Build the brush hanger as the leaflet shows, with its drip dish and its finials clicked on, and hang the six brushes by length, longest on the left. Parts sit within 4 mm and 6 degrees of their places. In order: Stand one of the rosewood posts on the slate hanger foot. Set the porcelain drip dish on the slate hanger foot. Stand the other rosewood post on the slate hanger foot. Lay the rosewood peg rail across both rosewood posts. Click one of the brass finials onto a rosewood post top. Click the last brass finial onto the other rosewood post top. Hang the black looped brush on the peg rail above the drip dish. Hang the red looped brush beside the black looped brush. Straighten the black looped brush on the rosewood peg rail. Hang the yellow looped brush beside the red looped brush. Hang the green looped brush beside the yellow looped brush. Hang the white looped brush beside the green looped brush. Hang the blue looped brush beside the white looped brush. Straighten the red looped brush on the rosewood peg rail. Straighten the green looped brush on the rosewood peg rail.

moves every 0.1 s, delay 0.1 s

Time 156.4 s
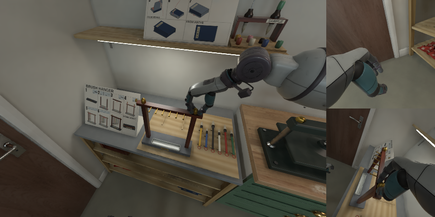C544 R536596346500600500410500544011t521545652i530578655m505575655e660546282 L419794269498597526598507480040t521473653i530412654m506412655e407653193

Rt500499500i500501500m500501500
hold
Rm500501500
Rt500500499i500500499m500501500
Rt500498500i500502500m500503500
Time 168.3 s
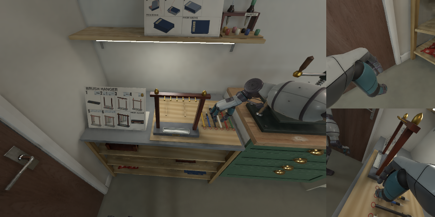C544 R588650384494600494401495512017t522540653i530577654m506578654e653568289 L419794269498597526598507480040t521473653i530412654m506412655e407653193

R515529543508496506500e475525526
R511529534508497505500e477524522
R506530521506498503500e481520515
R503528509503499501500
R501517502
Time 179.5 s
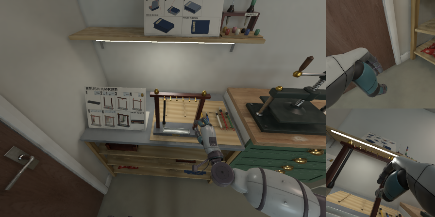C544 R550637358483553583500416554018t522539654i530577655m506577655e659598246 L419794269498597526598507480040t521473653i530412654m506412655e407653193

R539502521491485479500
R539503524491485481500
R540504526491484483500
R539504527491484484500
R539505527491484486500
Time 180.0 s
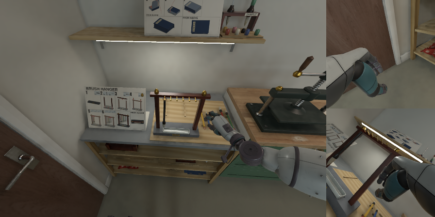C544 R569640369485571569456432559018t522539654i530577655m506577655e669572246 L419794269498597526598507480040t521473653i530412654m506412655e407653193

R538505526491484488500
R536507525492484489500
R534508524492485490500
R535512522492485491500
R536511521492485492500
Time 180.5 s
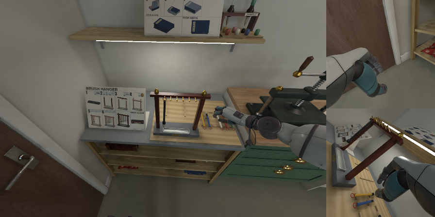C544 R588644381484582554428453551018t522539654i530577655m506577655e668574248 L419794269498597526598507480040t521473653i530412654m506412655e407653193

R535515519492484493500
R534515521492483492500
R533520519492482492500
R531524518492482491500
R526529514493482490500
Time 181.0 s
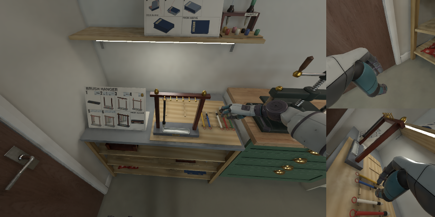C544 R606652391482591538410469530018t522539654i530577655m506577655e660588261 L419794269498597526598507480040t521473653i530412654m506412655e407653193

R520531511494484490500
R511531507495488491500e483509529
R504528504497493493500
R500517501499497495500
hold
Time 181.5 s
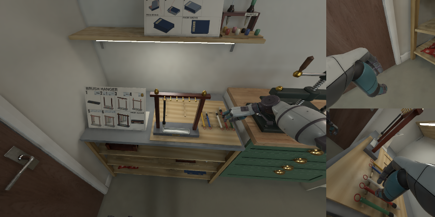C544 R613668394487595528402483511018t522539654i530577655m506577655e652594273 L419794269498597526598507480040t521473653i530412654m506412655e407653193

R500499500
hold
R500502501
R500510502
R500518503
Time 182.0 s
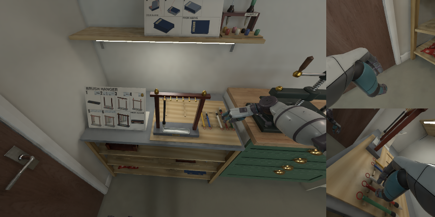C544 R613669395488595528402485511018t522539654i530577655m506577655e652595274 L419794269498597526598507480040t521473653i530412654m506412655e407653193

R500521503
R501517502
R500510500
hold
hold
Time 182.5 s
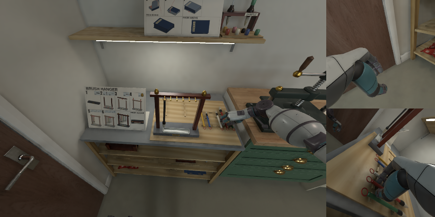C544 R614676396488595528402485511017t521540653i530577655m506577655e649598275 L419794269498597526598507480040t521473653i530412654m506412655e407653194

Rt500503500i500498500m500498500
Rt501506500i500494500m500495500
Rm500495500
Rt501507500i500494500m500494500
Rt501503499i500494499m500499499
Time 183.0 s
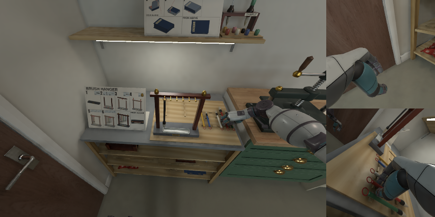C544 R614676396489595528402485511011t521542654i530572655m506573655e649598275 L419794269498597526598507480040t521473653i530412654m506412655e407654194

Rt501504498i500498499m500498499
Rt501508498i500497499m500498499
Rt501512497i499496498m500497499
Rt502514497i499494498m500496499
hold
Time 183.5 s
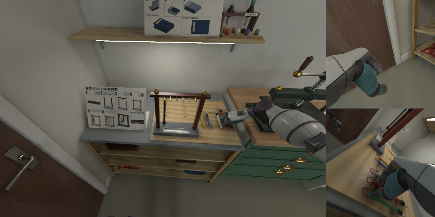C544 R614676396489595528402485511008t521543654i530570655m505573655e649598275 L419794269498597526598507480040t521473653i530412654m506412655e407653193

hold
R499490500500501501500m501496498
R499477500500504503500
R499468499500511508500t501510497e515487484
R495469496499518513500t501508497i500494498m500498499e517488475
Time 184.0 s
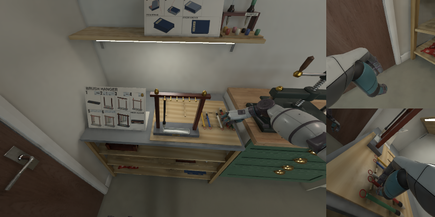C544 R613670396487595529403482515007t521544654i529571655m506571654e652595271 L419794269498597526598507480040t521473653i530412654m506412655e407653193

R492471494500523515500t501509497e519489468
R489473493500525515500t501510497i500493498e519487464
R485477491500524515500t502510497i500492497e518486464
R482479489501524515500e517485466
R480482487502523515500e515484467
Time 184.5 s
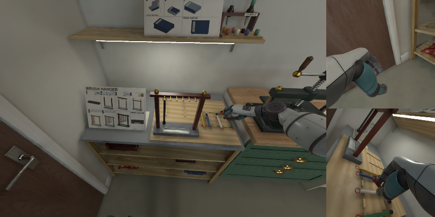C544 R607656393476591534424461552005t520545653i530571655m506571654e662588255 L419794269498597526598507480040t521473653i530412654m506412655e407654193

R479483485503523514500
R477484485503522514500
R475487484503521514500
R472488483504521515500
R471488482505521515500
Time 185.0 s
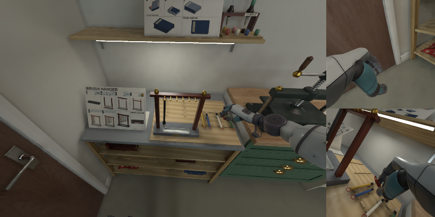C544 R596647385471583548461444573005t520545653i530571655m506570654e667581242 L419794269498597526598507480040t521473653i530412654m506412655e407653193

R468490480505521515500
R467490479505521515500
R465490478506521515500e486539481
R462491478506521516500e478552480
R460492477506520516500e469562480
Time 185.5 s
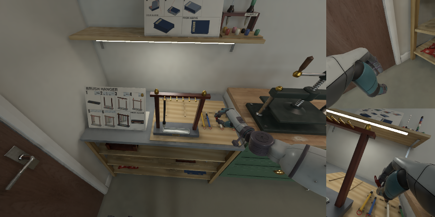C544 R580641375471570565507434575005t520545653i530571655m506570654e662596232 L419794269498597526598507480040t521473653i530412654m506412655e407653193

R459489478507520517500
R458492477507519517500
R457490479507519517500e444571486
R456489480507518517500t504509498i499491497e439566491
R455489481507518517500e440557502
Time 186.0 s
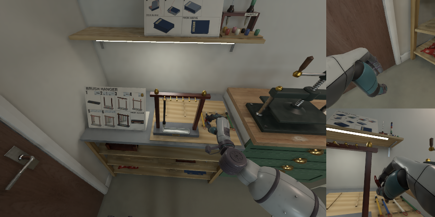C544 R560635364477554581551436558005t520545653i530571655m506570654e638630224 L419794269498597526598507480040t521473653i530412654m506412655e407653193

R454488481507518517500e445546516
R452487482507518518500e447538529
R452486484507517518500e446534536
R452485486506516518500e434535530
R452485489506516519500e420538519
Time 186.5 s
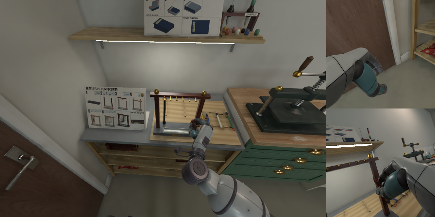C544 R538628354489538592583452530006t521545653i530571655m506570654e609650235 L419794269498597526598507480040t521473653i530412654m506412655e407653193

R452483491506516519500e409535512
R454483495506517519500e405528512
R456481499506517519500e404519515
R461482506505518520500e407510519
R467484513504518520500e413501523
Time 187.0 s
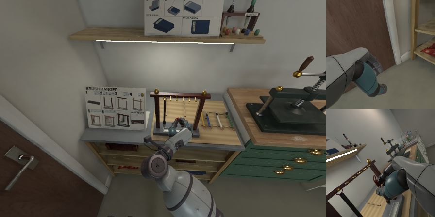C544 R516619351506528596599483499006t521545653i530571655m506570654e563663241 L419794269498597526598507480040t521473653i530412654m506412655e407653193

R477488520503516517500
R488494525502511512500m500500501e458493528
R497498520501506506500e484494525
R501499510e497497514
R501499502500500501500e500499504
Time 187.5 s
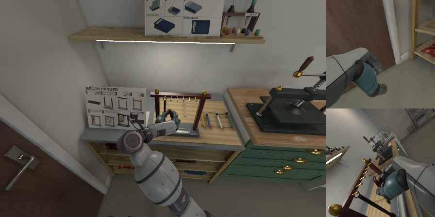C544 R509616360520527594597506478006t521545653i530571655m506571655e543660252 L419794269498597526598507480040t521473653i530412654m506412655e408653193

Rt502507498i500492498
R499499499500500500500t502506499i500493498
R500500502496501501500t502507498e498498508
R500498506491501504500t503507498e496494521
R501496509488502506500t503506498m500501500e491491526
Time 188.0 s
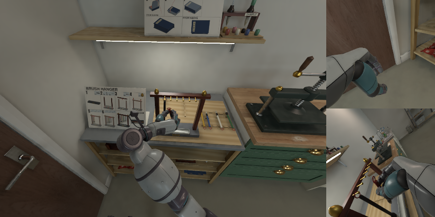C544 R509615361520531593597507477006t521545654i530571655m506571655e542659256 L419794269498597526598507480040t521473653i530412654m506412655e407653193

R500496509486502506500t503507498e478491517
R500497508486502506500t503508498m500498499e463493505
R499496508486502506500t503509498i499492497e454492499
R500496508486503506500t503510497e451489498
R501495509487503506500e451486500
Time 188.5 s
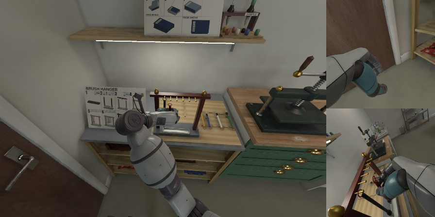C544 R509615365518554582595511471006t521544654i530570655m506570654e524654260 L419794269498597526598507480040t521473653i530412654m506412655e407653193

R501498507490502505500i500492497e463489500
Re483495500
hold
R500500499t502507499i499493498
hold
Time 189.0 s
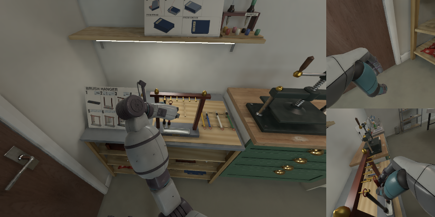C544 R509614367517564575594513468006t521545653i530571655m506570654e514652260 L419794269498597526598507480040t521473653i530412654m506412655e407653193

Rt502507498m500500499
R500500501
R501500506498502500500
R502501512497503501500
R502501517t502506499i500495498
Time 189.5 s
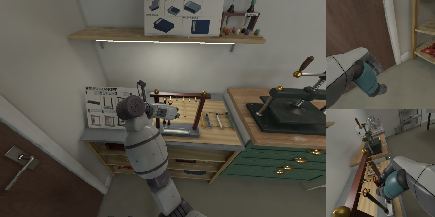C544 R509615368518565573593512466006t521544653i529571655m506570653e513650263 L419794269498597526598507480040t521473653i530412654m506412655e407653193

R502502517t502505499
R501503512m500500501e503498508
R501504507t501504499i500497499e505500506
Rt500501500i500499500m500500499e504500503
Rt500499500i500501500m500500499
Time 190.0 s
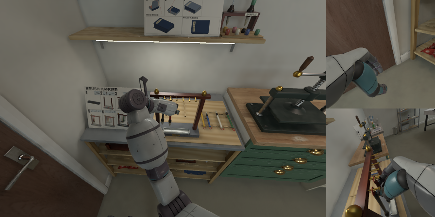C544 R510616375518566573593513465007t521544654i530571655m506570654e513649266 L419794269498597526598507480040t521473653i530412654m506412655e407653193

Rm500501499
Rt500499500i500501500
Rt500499500m500502500
Rt500496500i500503500m500504501
Rt500495500i500504500
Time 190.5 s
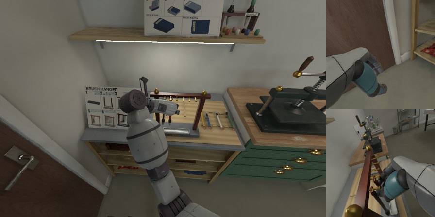C544 R510616375518566573593513465011t520542654i530573655m506573653e514649266 L419794269498597526598507480040t521473653i530412654m506412655e407653193

Rm500502500
Rt500498500
hold
hold
hold
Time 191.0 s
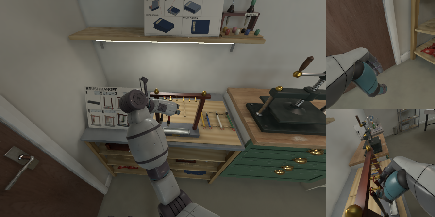C544 R510616375518566573593513465017t520538654i530577655m506574653e514649266 L419794269498597526598507480040t521473653i530412654m506412655e407653193

hold
hold
hold
hold
hold
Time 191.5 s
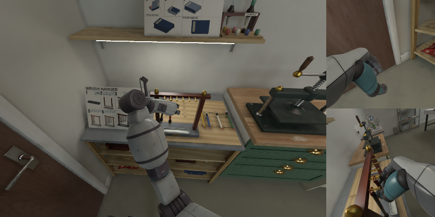C544 R510616375518566573593513465017t520538654i530577655m506574653e514649266 L419794269498597526598507480040t521473653i530412654m506412655e407653193

hold
hold
hold
hold
hold
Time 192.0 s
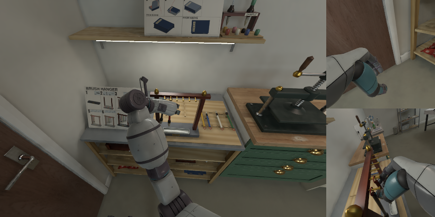C544 R510616375518566573593513465017t520538654i530577655m506574653e514649266 L419794269498597526598507480040t521473653i530412654m506412655e407653193

hold
R500500497
R500500493
R500501491t501500500
R499500489m500501501
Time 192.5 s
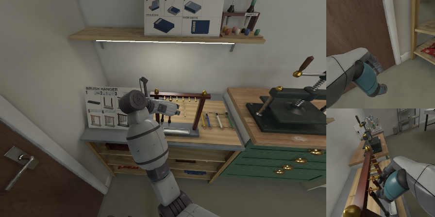C544 R510616373518566573593513465017t520538654i530577655m506574653e514650264 L419794269498597526598507480040t521473653i530412654m506412655e407653193

R499501486e496503486
R498502483501500499500t500501500m500501501
R496504485504501497500m500501500e508508487
R493506490508501495500m500501500e520510493
R492508496512501493500e529511498
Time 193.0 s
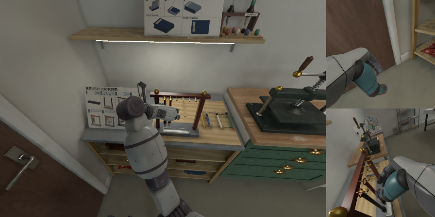C544 R509617366520563575593512465017t521539654i530577655m506576654e517653258 L419794269498597526598507480040t521473653i530412654m506412655e408654193

R491508500514501492500e534509502
R490511501515501492500e535507506
R489510502515500491500e535505510
R490511502515500491500e533503512
R491511502515501491500e529501514
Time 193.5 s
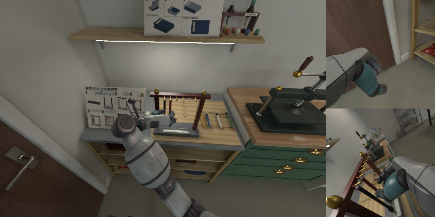C544 R504621366529538588594506466017t521539654i530577655m506576654e534656262 L419794269498597526598507480040t521473653i530412654m506412655e407653193

R491511502516501491500e524499513
R490511503516500491500e517499509
R490510503515500491500e510499506
R491510503514500492500e506499505
R494506502509500495500
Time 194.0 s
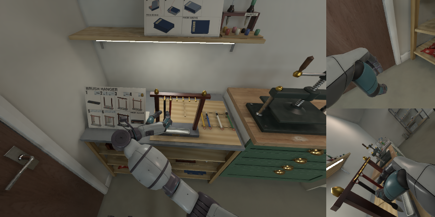C544 R499625367534506594594501465017t521539654i530577655m506576654e542656266 L419794269498597526598507480040t521473653i530412654m506412655e407653193

hold
hold
hold
hold
hold
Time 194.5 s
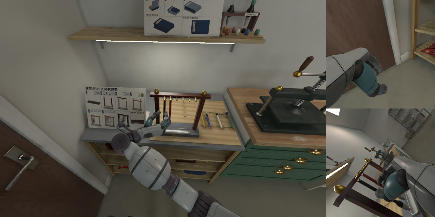C544 R498625368534500594594500466017t521539654i530577655m506576654e542656267 L419794269498597526598507480040t521473653i530412654m506412655e407653193

hold
hold
hold
hold
hold
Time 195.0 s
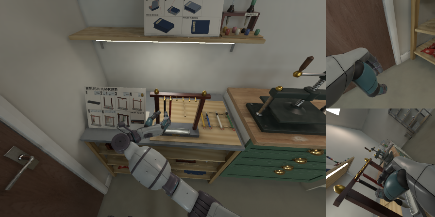C544 R498625368534500594594500466017t521539654i530577655m506576654e542656267 L419794269498597526598507480040t521473653i530412654m506412655e407653193

hold
hold
hold
hold
hold
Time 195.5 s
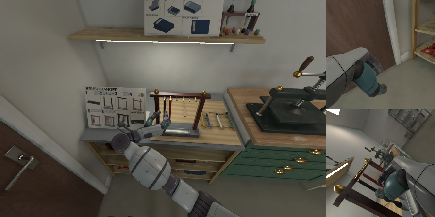C544 R498625368534500594594500466017t521539654i530577655m506576654e542656267 L419794269498597526598507480040t521473653i530412654m506412655e407653193

hold
hold
hold
hold
hold
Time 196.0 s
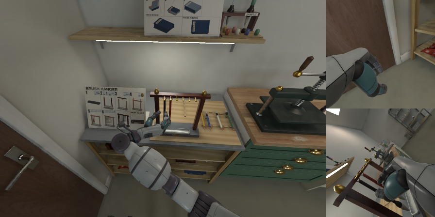C544 R498625368534500594594500466017t521539654i530577655m506576654e542656267 L419794269498597526598507480040t521473653i530412654m506412655e407653193

hold
hold
hold
hold
R503499507500499500500
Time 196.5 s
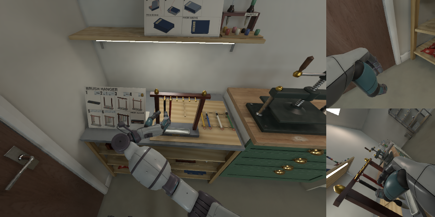C544 R498625368534500594594500466017t521539654i530577655m506576654e542656267 L419794269498597526598507480040t521473653i530412654m506412655e407653193

R506497513500497500500e502500499
R508497515e502500499
R506499513500498500500
R504500512
R504500511
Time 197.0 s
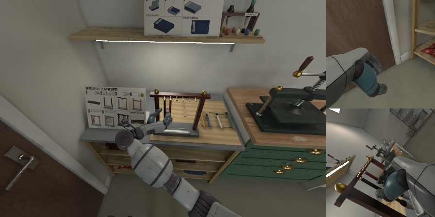C544 R501625374531500595595500469017t521539654i530577655m506576654e543656268 L419794269498597526598507480040t521473653i530412654m506412655e407653193

hold
R501500502
hold
R500500500t501505499i500495499m500497500
Rt501507499i500493499m500496500
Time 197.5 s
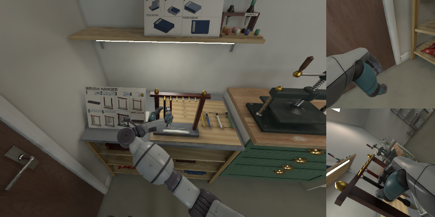C544 R501624376531500595595500469017t521539654i530577655m506576654e543655269 L419794269498597526598507480040t521473653i530412654m506412655e407654193

Ri500494500m500496501
Rt500499500i500501500m500495500
Rt500500499i500499500m500499500
Rt500506498i500495498
Rt501513497i500492498m500499499
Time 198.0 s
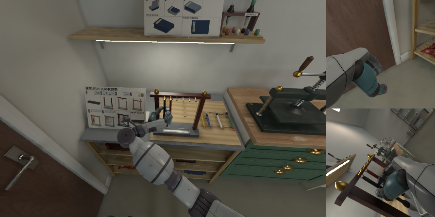C544 R502625376531500595595500469011t521541653i530573655m506572655e543655269 L419794269498597526598507480040t521473653i530412654m506412655e407653193

Rt501516496i500490497m500496498
Rt501514496
Rm500495498
hold
hold
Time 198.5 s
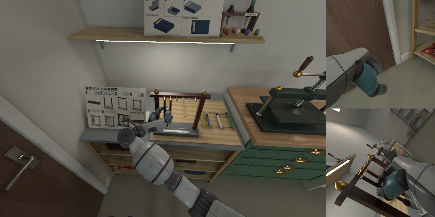C544 R502625376531500595595500469007t521544653i530571655m505572655e543655269 L419794269498597526598507480040t521473653i530412654m506412655e407653193

R500498499
R500497498500499500500e496503492
R500498497501497500500e496505486
R499500495501497500500e498506484
R500500496501497500500e501504490
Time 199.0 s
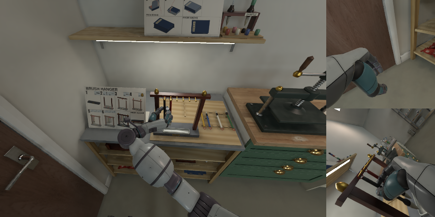C544 R501624375528499596596500472007t521544653i530571655m505572655e542657264 L419794269498597526598507480040t521473653i530412654m506412655e407653193

R500503498t501510497i499493497m501496498
Rt500503499i500497499m500499499
Rt500499500i500501500m500501500
hold
Ri500501500m500501500
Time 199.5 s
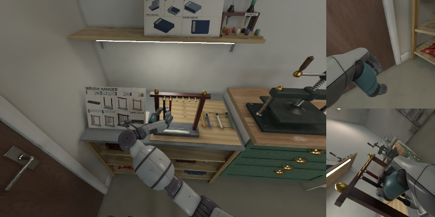C544 R501624375527499596596500473011t521542653i530573655m505573655e543657263 L419794269498597526598507480040t521473653i530412654m506412655e407653193

Rt500499500i500501500m500501500
Rt500497500i500503500m500503500
Ri500504500m500503500
hold
hold
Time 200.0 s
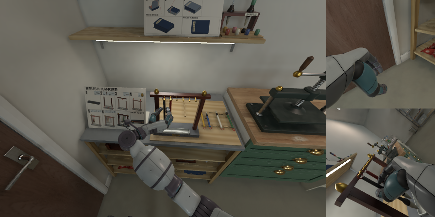C544 R501624375527499596596500473017t521539653i530577655m505576655e543657263 L419794269498597526598507480040t521473653i530412654m506412655e407653193

hold
Ri499500500
hold
hold
Ri500499500
hold
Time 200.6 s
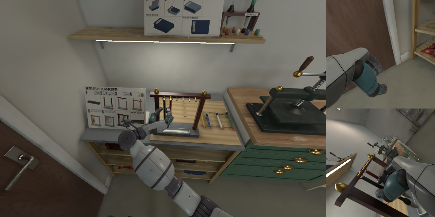C544 R501624375527499596596500473017t521539653i530576655m505577655e543657263 L419794269498597526598507480040t521473653i530412654m506412655e407653193

Rt500501500i500498500m500499500
Rt500504500i500495500m500495500
Rt500505500i500494500
Rt500505500i500493500m500494500
Rt500499500i500498500m500494500
Rt500503499i500497499m500499499
